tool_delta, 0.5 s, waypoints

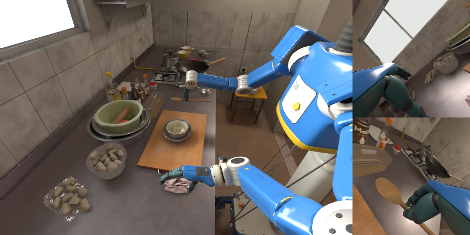R 69 633 1064, -2 100 -3, -3 3 100, 6, tips 15 34 124, 21 55 125, 4 55 125. L 1 560 352, -59 81 0, 81 59 1, 96, tips 15 13 123, 22 -106 124, 4 -106 125. Base. Camera 734, 0 60 80, 100 0 0

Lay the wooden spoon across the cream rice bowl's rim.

R523415460507504459494t502515495i500491497m500494497 L500500501t500499501i500500500m500500500 B500500500
